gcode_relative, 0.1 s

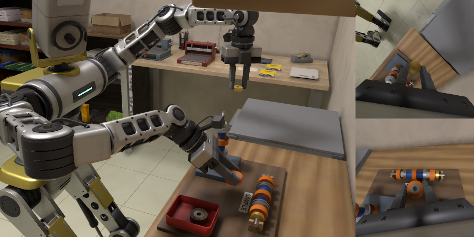R 583 -100 102, 75 16 -64, 21 -98 0, 40. L 538 199 234, 0 0 -100, 90 44 0, 29. Base. Camera 648 -786 554, -27 87 -41, 95 31 2

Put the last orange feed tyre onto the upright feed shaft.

T1 G91 G1 X-4.4 Y9.5 Z21.7 A0.0 B0.0 C0.0 S0.0
T2 G91 G1 X0.0 Y0.0 Z0.0 A0.0 B0.0 C0.0 S0.1
